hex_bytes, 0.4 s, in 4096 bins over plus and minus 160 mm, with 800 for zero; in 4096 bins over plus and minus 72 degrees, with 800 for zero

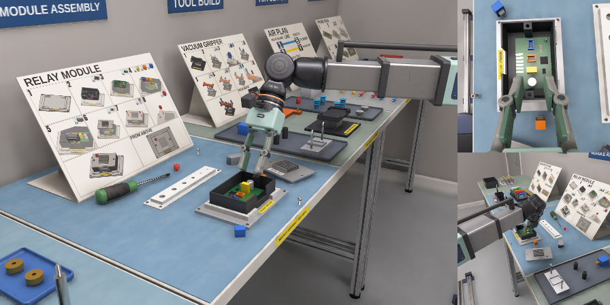R 48 374 867, -30 83 -47, -84 0 54, 28. Camera 446, 0 37 93, 100 1 0

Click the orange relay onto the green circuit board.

4F686F6937F697580DB49
